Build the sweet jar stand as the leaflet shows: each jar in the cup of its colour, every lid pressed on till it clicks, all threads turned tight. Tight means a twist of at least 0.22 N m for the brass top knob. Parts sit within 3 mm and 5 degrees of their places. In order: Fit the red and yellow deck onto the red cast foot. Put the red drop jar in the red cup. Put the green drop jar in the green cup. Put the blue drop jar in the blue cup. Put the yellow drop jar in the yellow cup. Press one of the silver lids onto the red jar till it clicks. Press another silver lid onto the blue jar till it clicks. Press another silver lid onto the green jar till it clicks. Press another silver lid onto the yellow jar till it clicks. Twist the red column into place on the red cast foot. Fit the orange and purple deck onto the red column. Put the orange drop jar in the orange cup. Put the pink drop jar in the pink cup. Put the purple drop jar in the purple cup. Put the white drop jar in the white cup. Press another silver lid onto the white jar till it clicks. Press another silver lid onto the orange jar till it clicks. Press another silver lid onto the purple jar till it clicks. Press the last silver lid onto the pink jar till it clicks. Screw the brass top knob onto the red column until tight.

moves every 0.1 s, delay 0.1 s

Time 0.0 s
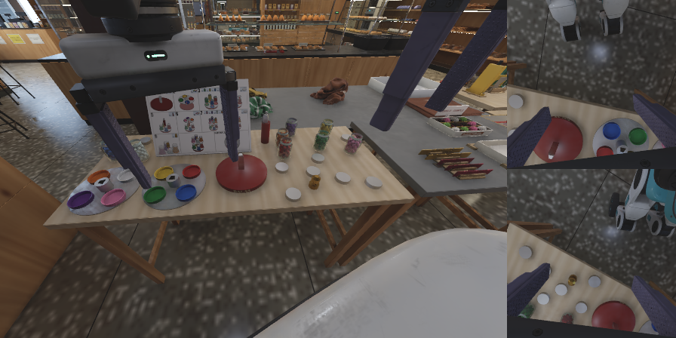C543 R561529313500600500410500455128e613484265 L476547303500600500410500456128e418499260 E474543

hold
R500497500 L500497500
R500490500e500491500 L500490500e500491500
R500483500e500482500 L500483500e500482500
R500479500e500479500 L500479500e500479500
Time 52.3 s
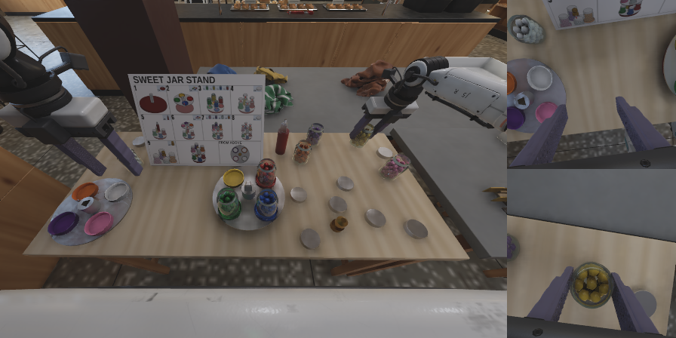C552 R603609377500597524600500501056e614538286 L423580311500600500600500501076e370518257 E500553

R458470484
R447479480e501486498
R440484478
R438486477499500501500
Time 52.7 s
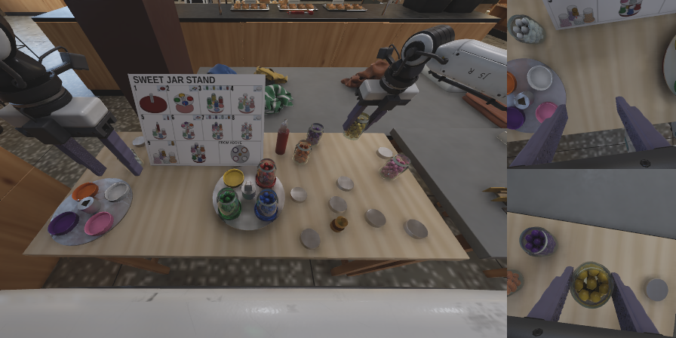C552 R586595370500597525600499501056e616531285 L423580311500600500600500501076e370518257 E500553

R438486477
R437486476
R437485476
R437486477
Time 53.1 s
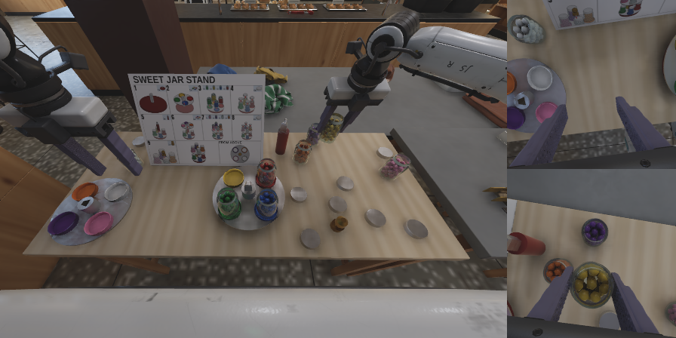C552 R559589360500597524600500501056e611528289 L423580311500600500600500501076e370518257 E500553

R438486477
R438486477e467488518
R438486477e463486517
R438486476
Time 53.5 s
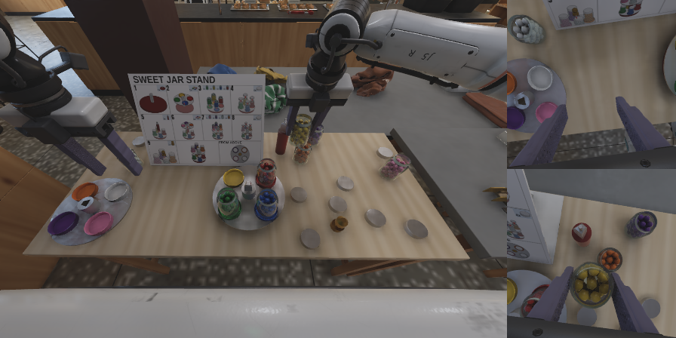C552 R528582348500597524600500501056e593522299 L423580311500600500600500501076e371518257 E500553

R438487476
R439494477
R441503479
R450518481
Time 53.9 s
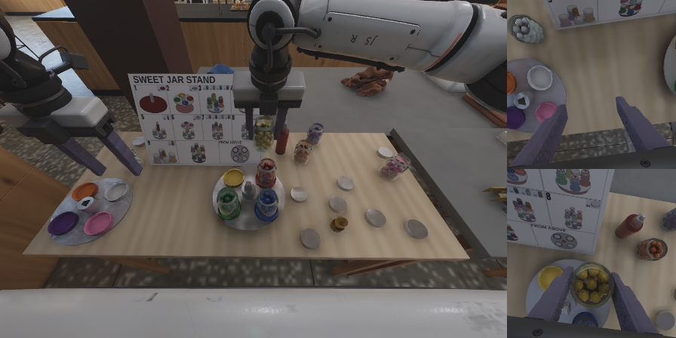C552 R505578339500597524600500501056e577519304 L423580311500600500600500501076e371518257 E500553

R461532485
R474542491
R485544495
R493536497
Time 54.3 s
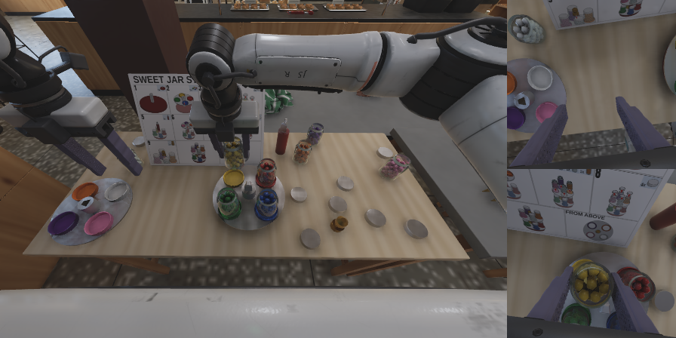C552 R487591333500597524600500501056e561524306 L423580311500600500600500501076e371518257 E500553

R498523499 L500500500
R500511499
hold
hold
